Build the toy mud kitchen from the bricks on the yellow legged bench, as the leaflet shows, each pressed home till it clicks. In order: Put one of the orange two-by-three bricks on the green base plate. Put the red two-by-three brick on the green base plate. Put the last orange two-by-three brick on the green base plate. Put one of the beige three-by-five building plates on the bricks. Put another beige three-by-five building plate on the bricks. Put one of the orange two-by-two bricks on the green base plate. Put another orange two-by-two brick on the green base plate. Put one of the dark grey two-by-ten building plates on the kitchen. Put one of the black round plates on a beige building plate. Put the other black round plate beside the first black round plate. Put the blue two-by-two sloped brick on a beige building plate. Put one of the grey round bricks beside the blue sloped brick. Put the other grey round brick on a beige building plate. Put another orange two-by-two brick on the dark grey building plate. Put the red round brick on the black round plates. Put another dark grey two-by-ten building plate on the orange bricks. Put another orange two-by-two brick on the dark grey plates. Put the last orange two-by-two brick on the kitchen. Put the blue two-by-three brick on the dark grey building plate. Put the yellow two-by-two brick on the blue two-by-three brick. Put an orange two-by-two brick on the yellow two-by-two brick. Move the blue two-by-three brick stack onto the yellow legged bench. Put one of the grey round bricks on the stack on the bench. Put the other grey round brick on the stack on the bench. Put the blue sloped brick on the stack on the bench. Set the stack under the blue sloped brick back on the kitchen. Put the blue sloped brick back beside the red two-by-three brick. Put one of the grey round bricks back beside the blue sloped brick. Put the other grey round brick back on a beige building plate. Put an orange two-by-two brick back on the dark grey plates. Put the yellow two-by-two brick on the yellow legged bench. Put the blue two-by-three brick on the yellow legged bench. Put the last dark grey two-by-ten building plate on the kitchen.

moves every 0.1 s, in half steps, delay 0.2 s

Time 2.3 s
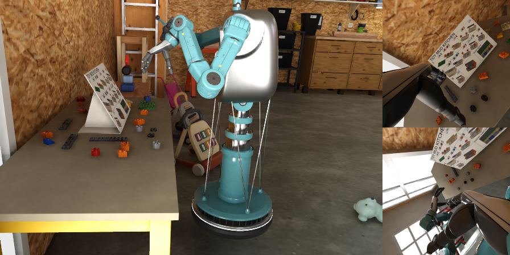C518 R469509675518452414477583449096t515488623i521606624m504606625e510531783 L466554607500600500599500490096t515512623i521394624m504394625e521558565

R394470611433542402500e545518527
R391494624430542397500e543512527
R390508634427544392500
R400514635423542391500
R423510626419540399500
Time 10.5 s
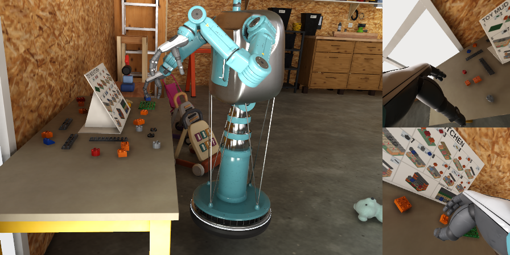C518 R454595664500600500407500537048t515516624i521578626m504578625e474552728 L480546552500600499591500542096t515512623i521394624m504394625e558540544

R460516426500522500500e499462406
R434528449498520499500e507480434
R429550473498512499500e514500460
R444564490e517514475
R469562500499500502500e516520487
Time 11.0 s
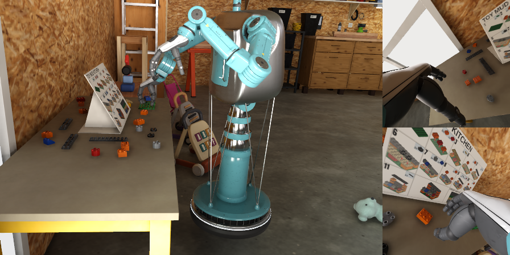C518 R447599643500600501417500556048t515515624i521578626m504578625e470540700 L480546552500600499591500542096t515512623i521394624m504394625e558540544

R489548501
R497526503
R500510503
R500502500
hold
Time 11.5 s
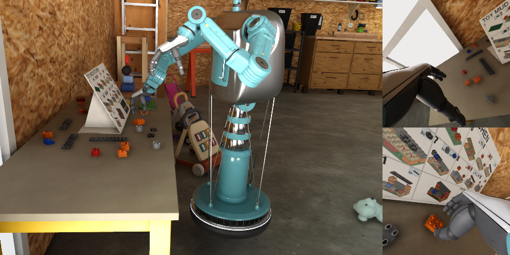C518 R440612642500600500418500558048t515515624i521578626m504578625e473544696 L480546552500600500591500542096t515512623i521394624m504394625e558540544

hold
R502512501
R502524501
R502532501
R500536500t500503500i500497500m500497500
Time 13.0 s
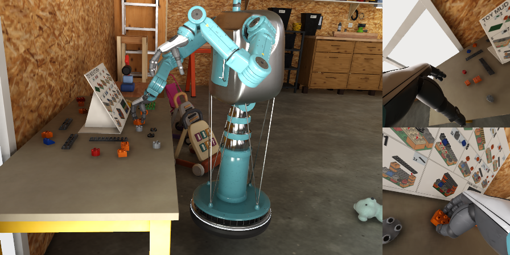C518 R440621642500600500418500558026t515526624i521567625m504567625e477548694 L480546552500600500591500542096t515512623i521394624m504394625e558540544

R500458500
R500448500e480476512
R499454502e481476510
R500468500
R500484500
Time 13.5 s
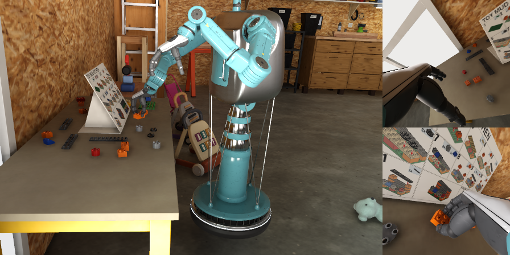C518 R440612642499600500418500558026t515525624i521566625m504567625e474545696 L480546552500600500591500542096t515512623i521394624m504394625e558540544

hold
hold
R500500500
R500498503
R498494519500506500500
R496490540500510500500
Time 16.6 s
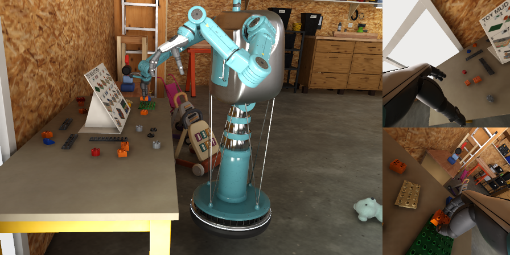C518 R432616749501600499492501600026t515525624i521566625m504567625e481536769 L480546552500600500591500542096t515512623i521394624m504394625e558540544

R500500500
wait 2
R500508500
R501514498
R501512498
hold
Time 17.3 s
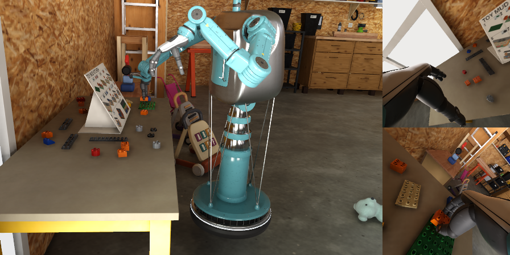C518 R431617749501600499492501600026t515525624i521566625m504567625e481536768 L480546552500600500591500542096t515512623i521394624m504394625e558540544

R500502500
R500504500
R500504500
R500504500
hold
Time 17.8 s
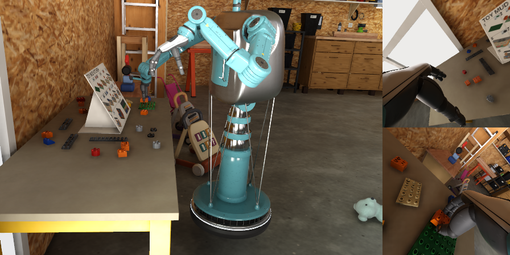C518 R432619749501600499492501600026t515525624i521566625m504567625e481537768 L480546552500600500591500542096t515512623i521394624m504394625e558540544

hold
R500510500t502527491i500483494m501491497
R500516500t502529490i500481494m501490497
R500522500
R500528500i499481494
R500526500
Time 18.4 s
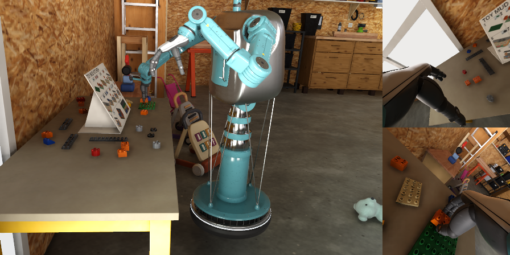C518 R432619749500600499492501600025t515526624i522566625m504566625e481538767 L480546552500600500591500542096t515512623i521394624m504394625e558540544

Rt503529489m500490496
hold
hold
R501510498t503523494i499485496m500493498
R501502498t501508499i500495499m500497500
R500500500t500499500i500501500m500501500
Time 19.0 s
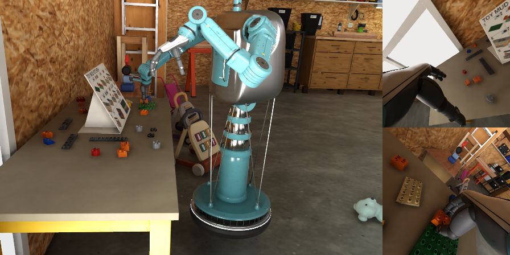C518 R431620749500600499493501600025t515525624i521565625m504566624e481538767 L480546552500600500591500542096t515512623i521394624m504394625e558540544

Rt500499500i500501500
Rt500499500i500502500m500502500
Rt500498500i500502500m500502500
Rt500495500i500506500m500506500
R500498500i500506500
R500480500t500498500
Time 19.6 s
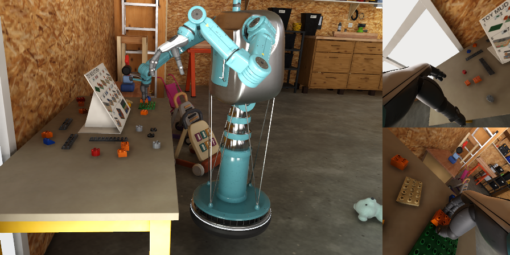C518 R432620749501600499492501600031t515522624i522568626m504568625e481538767 L480546552500600500591500542096t515512623i521394624m504394625e558540544

R496456499e497474513
R482430500m500501500
R465416502
R446414503
R429418504
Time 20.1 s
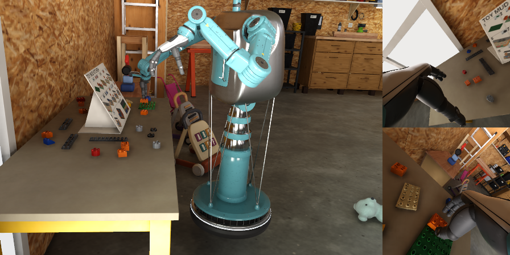C518 R430611749500600499492501600040t515519624i522574626m504574625e480534769 L480546552500600500591500542096t515512623i521394624m504394625e558540544

R421426502
R423434502
R439450502
R456466503
R476484501
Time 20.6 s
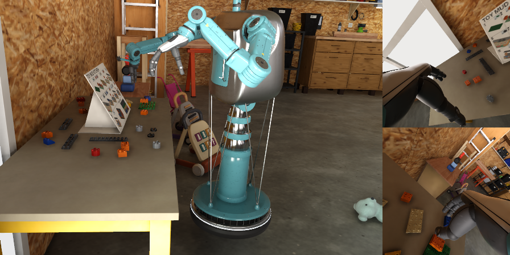C518 R412591750501600499492501600040t515519624i522574626m504574625e474528764 L480546552500600500591500542096t515512623i521394624m504394625e558540544

hold
hold
hold
B503499500
B512497500
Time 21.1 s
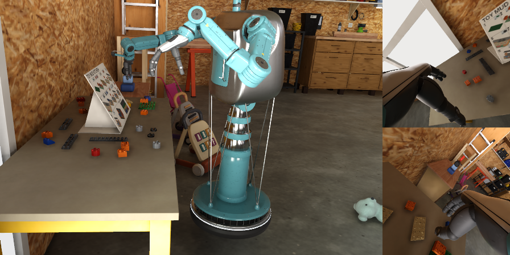C518 R406586750501600499492501600040t515519624i522574626m504574625e471526761 L480546552500600500591500542096t515512623i521394624m504394625e558540544

B525494500
B537490500
B547488500
B555486501
B559485501
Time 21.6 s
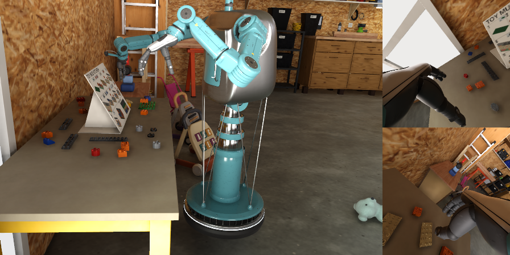C518 R394586749500600499492501600040t515519624i522574626m504574625e461526760 L467546551500600500591500542096t515512623i521394624m504394625e548540543

B560484501
B557485500
B552487500
B544489500
B534491500
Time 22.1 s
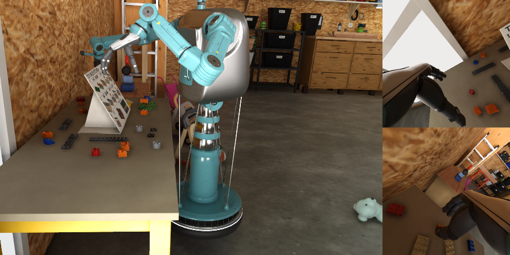C518 R361586746501600499492501600040t515519624i522574626m504574625e429526756 L435546548500600500591500542096t515512623i521394624m504394625e516540540

B522494500
B510497500
hold
hold
hold
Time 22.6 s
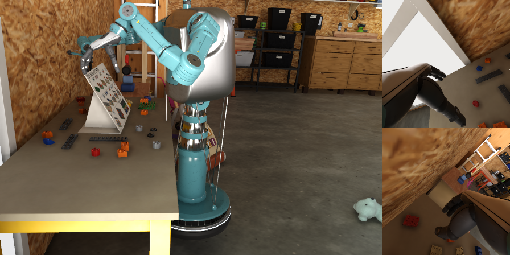C518 R347586744501600499492501600040t515519624i522574626m504574625e412526755 L421546546500600500591500542096t515512623i521394624m504394625e499540538

hold
hold
hold
R490516500500492500500
R476534498500482500500t500497500i500503500m500503500
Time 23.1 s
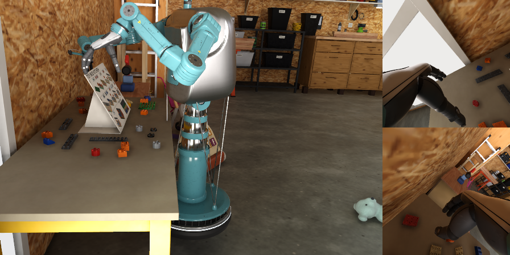C518 R348586744501600499492501600040t515519624i522574626m504574625e412526755 L421546546500600500591500542096t515512623i521394624m504394625e500540538

R461556497500470500500t500496500i500504500m500504500
R453572498502462501500
R452582499500458503500
R457582499500460503500
R474568500500472503500
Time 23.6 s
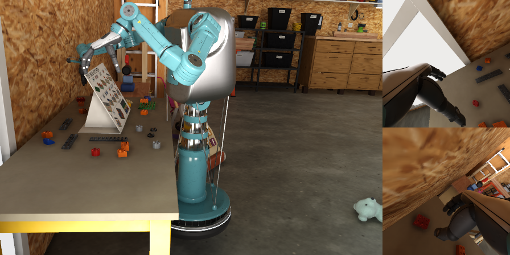C518 R339599744501600500469501595047t515516624i522578626m504578625e411530750 L421546546500600500591500542096t515512623i521394624m504394625e500540538

R488550498500484503500
R497526500500492503500
hold
hold
R500500500
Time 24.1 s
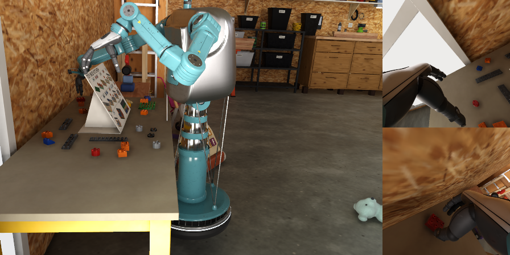C518 R334612744500600500452500588048t515515624i522578626m504578625e411537744 L421546546500600500591500542096t515512623i521394624m504394625e500540538

R500502500
R500512500
R500522500
R498532499
R498534499t501504500i500497500m500498500
R500530500t501509500i500491500m500492500
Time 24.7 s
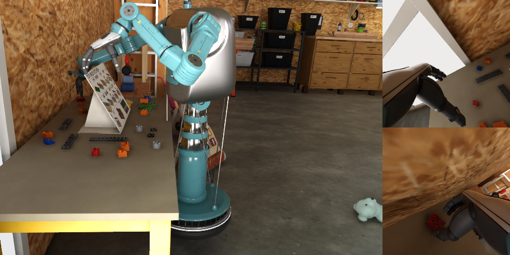C518 R334615744500600500452500588048t515515624i522578626m504578625e411538743 L421546546500600500591500542096t515512623i521394624m504394625e500540538

R500522500t500512500i500488500m500488500
R500510500500500500500t500511500i500487500m500488500
R500502500t500509500i500494500m500490500
Rt500502500i499497499m500500499
Rt501512497i499492497m500498498
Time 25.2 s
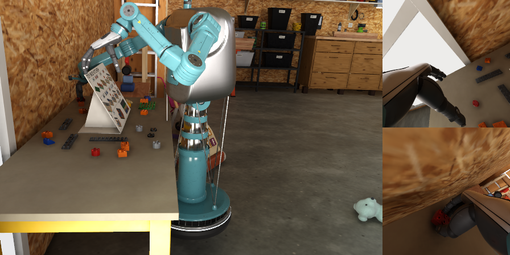C518 R334621744500600500452500588028t515525624i522568626m504568625e411541738 L421546546500600500591500542096t515512623i521394624m504394625e500540538

Rt502521493i499487495m501495497
R500500500t502523492i499485495
R500488500t502524493i499483495m500491498
R500472500t502523493
R499456502e497472532
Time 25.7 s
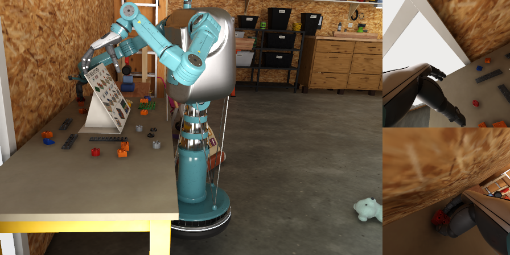C518 R334621744500600500452500588026t515526624i521567625m504568625e411541738 L421546546500600500591500542096t515512623i521394624m504394625e500540538

R500450500
R502456501
R502468501
R500482500
hold
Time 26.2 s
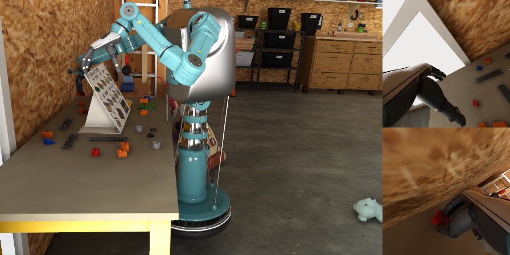C518 R334611744500600500452500588026t515526624i521566625m503567626e411536745 L421546546500600500591500542096t515512623i521394624m504394625e500540538

hold
hold
hold
Re505516497
R498500499e511528496
Re512530495
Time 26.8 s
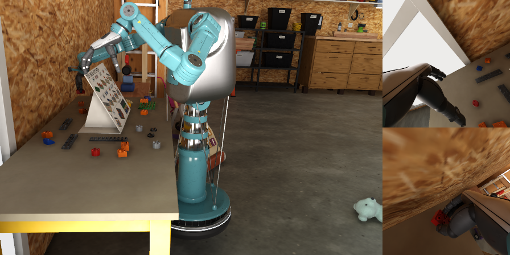C518 R334609744500600500452500588026t515526624i521566625m503567626e411535746 L421546546500600500591500542096t515512623i521394624m504394625e500540538

Re511528493
Re512526492
Re512526489
Re512526489
Re511528486
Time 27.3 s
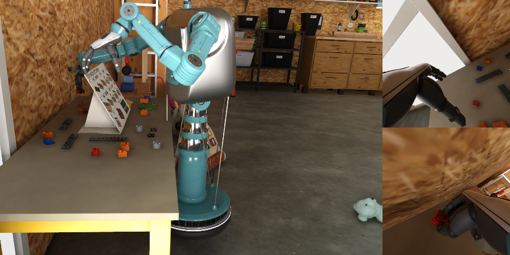C518 R334609744500600500452500588026t515526624i521566625m503567626e414542745 L421546546500600500591500542096t515512623i521394624m504394625e500540538

Re511528483
R500500500
hold
hold
hold
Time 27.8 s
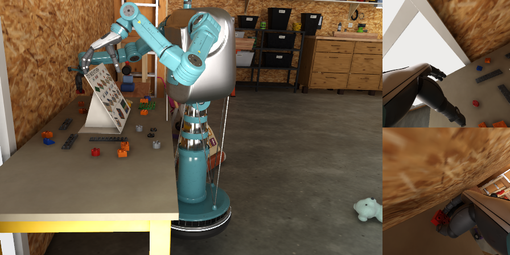C518 R334609744500600500452500588026t515526624i521566625m503567626e416548742 L421546546500600500591500542096t515512623i521394624m504394625e500540538

Re505510491
Re508520484
Re509522479
R500500500e508520478
Re507520475
Re507518475
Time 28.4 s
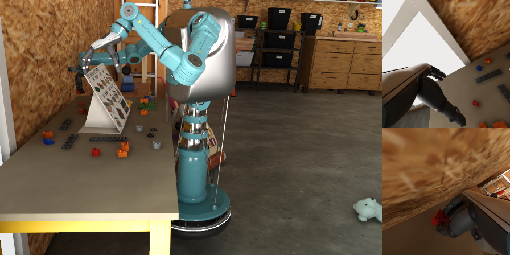C518 R334609744500600500452500588026t515526624i521566625m503567626e417551739 L421546546500600500591500542096t515512623i521394624m504394625e500540538

hold
hold
hold
R510482500500490500500
R518462500500478500500
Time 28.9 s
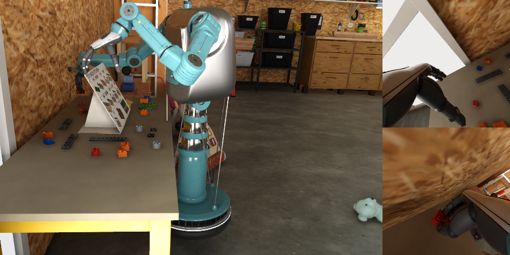C518 R334609744500600500452500588026t515526624i521566625m503567626e419554734 L421546546500600500591500542096t515512623i521394624m504394625e500540538

R531440500500464500500
R542422499500454500500
R548410498498448499500
R549408496500446497500
R549406496500446497500
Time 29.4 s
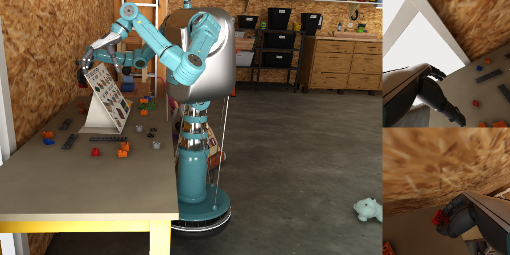C518 R340597744499600500433499574026t515526624i521566625m503567626e427557747 L421546546500600500591500542096t515512623i521394624m504394625e500540538

R551406498500444497500
R554408497498444499500
R558410496498444499500
R569420494500444497500
R580436493500444497500
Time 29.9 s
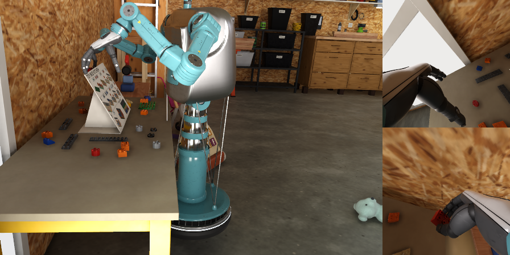C518 R354573743500600501406500533026t515526624i521566625m503567626e438551766 L421546546500600500591500542096t515512623i521394624m504394625e500540538

R590464491498446499500t501523493i500484495m501491496
R597490489498446499500e572530513
R598520490500444497500e581546496
R594542489500444497500e587546488
R589556490500446497500
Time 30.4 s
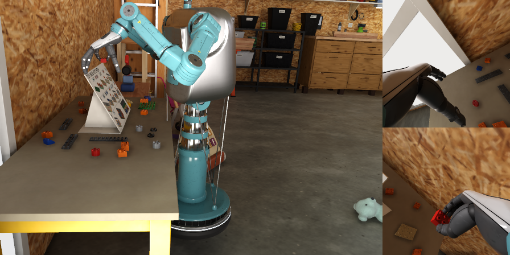C518 R375559740499600501401499483026t515526624i521566626m504567625e453548776 L421546546500600500591500542096t515512623i521394624m504394625e500540538

R584564489500446497500
R581568489500446497500
R581570489498446499500
R581570489498444499500
R580568491501444498500
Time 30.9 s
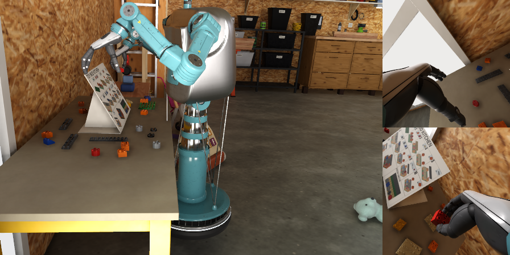C518 R399574737500600502422501438026t514526624i522566626m504567625e476558773 L421546546500600500591500542096t515512623i521394624m504394625e500540538

R579570489501446498500
R577572488500446500500
R574574488500444500500
R569578492501446498500e529494496
R558582493501448498500e513498497
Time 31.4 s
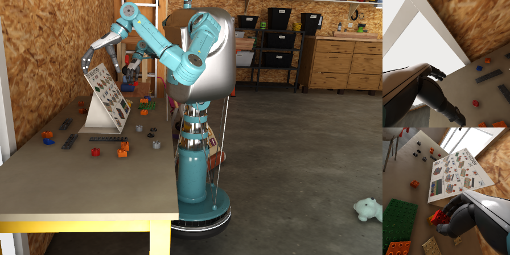C518 R420592734499600501462501408026t514526624i522566626m504567625e495558769 L421546546500600500591500542096t515512623i521394624m504394625e500540538

R543580494500452500500e498500499
R525564497500466500500
R510542500500484500500
R503524500500494500500
R500512500
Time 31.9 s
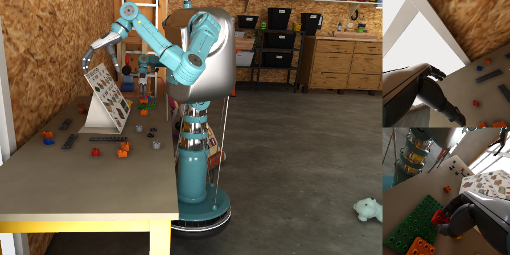C518 R433612733499600501504501400026t514526624i522566626m504567625e498557769 L421546546500600500591500542096t515512623i521394624m504394625e500540538

Rt503523493
R498502499
hold
R500500500
hold
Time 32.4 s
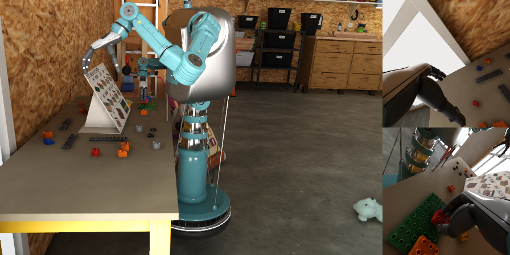C518 R434616733499600501507501400026t515526624i522566626m504567625e497558768 L421546546500600500591500542096t515512623i521394624m504394625e500540538

hold
R497510500500500497500
R497516500498502496500
R497514500
hold
R500502500
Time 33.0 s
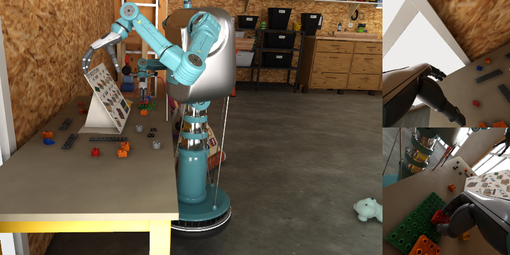C518 R433618733500600500506500400026t515526624i522566626m504567625e496558768 L421546546500600500591500542096t515512623i521394624m504394625e500540538

R500504500
hold
R499504502
hold
hold
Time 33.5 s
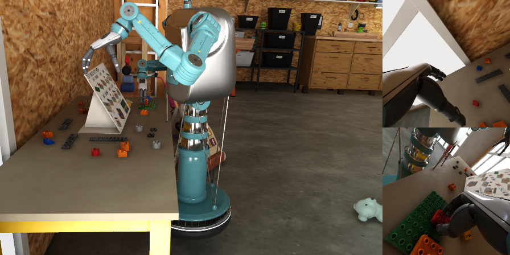C518 R433619732501600500506500400026t515526624i522566626m504567625e496559768 L421546546500600500591500542096t515512623i521394624m504394625e500540538

R500510500t503527491i499483494
R500516500t503529490i499481494m500490496
R502522501
R502528501
Ri498480493
hold
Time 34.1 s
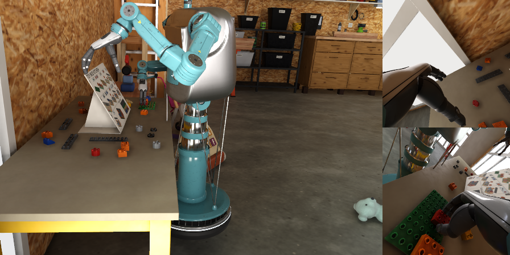C518 R433620732500600500506500400025t515526624i522566625m504566624e496559767 L422546546500600500591500542096t515512623i521394624m504394625e500540538

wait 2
R500512503t501515496i500490497m500495499
R500502503t501500500i501500500m500499500
R499500502t500499500i500501500m500501500
Rt500499500i500501500m500501500
Rt500499500i499502500m500502500
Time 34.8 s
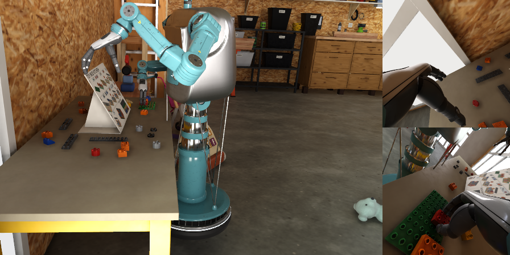C518 R433620732500600500506500400027t515525624i521566625m504567625e496559768 L421546546500600500591500542096t515512623i521394624m504394625e500540538

Rt500498500i500502500m500503500
Rt500495500i500507500m500506500
R500498500t500496500i500506500
R500484500t500498500
R501466498i500501500
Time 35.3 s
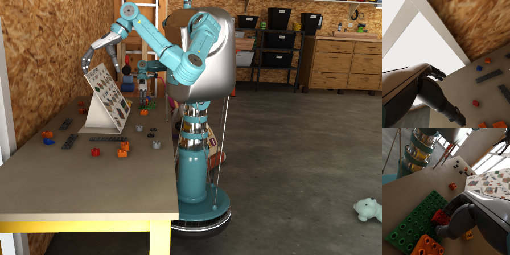C518 R433620733500600500506500400037t515520624i521572625m504572625e496559768 L421546546500600500591500542096t515512623i521394624m504394625e500540538

R501446486
R501436467
R501446439e491510495
R500464418e483524483
R502478406e475532477
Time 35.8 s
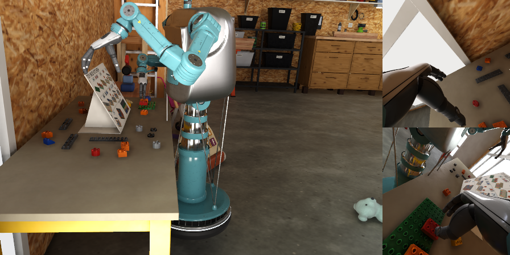C518 R433608728500600500506500400040t515519624i521574625m504574625e496557770 L421546546500600500591500542096t515512623i521394624m504394625e500540538

R502488403e470534473
R503494402e468538466
R502496403e467540458
R501498408e467540452
R500500415e471536450
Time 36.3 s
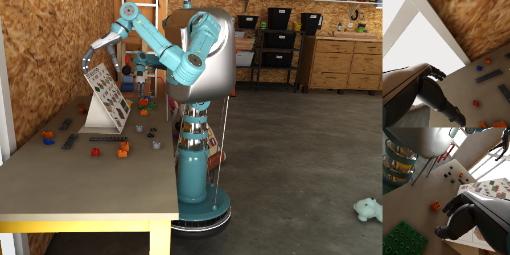C518 R434604703501600501506501400040t515519624i521574625m504574625e489565763 L421546546500600500591500542096t515512623i521394624m504394625e500540538

R502500434
R503500456
R501500477
hold
hold
